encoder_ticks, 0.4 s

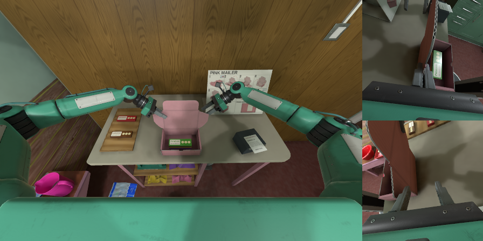R joints 67 43 -77 82 124 -65 -62, 630 -138 993, -14 77 -63, 98 2 -20, 56. L joints 78 46 -93 96 127 -50 -55, 579 91 1012, -11 -77 -63, -98 -1 18, 3. Torso joints 721. Base. Head 0 50. Camera 133 0 1507, 64 0 -77, 0 -100 0
2812,2537,1170,2981,3454,1304,1343,56,2930,2571,994,3145,3494,1481,1425,3,721,0,0,2048,2048,2616

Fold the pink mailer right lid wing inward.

2796,2587,1154,3070,3447,1347,1361,56,2929,2571,993,3145,3492,1483,1424,0,721,0,0,2048,2049,2616
